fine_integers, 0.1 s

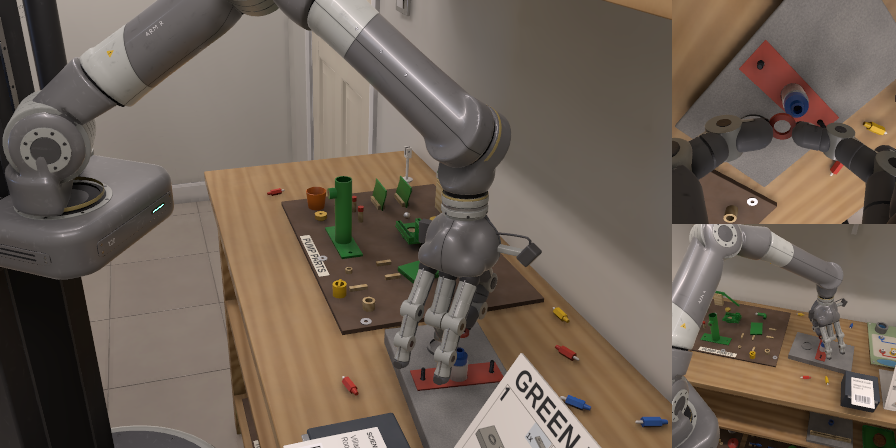R 695 16 97, 6 -8 -100, -30 -95 6, 15, tips 0 -21 158, 30 100 174, 0 17 160, -30 100 173. Camera 818 -793 675, -31 83 -46, 94 35 0
69520,1629,9655,30340,-4663,1093,1456,0,-2116,15808,3034,10043,17354,0,1669,15978,-3034,9950,17346

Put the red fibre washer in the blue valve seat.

69851,-159,8739,30963,-4789,1071,52,0,-1724,15599,3034,10009,17371,0,1181,15757,-3034,9956,17340
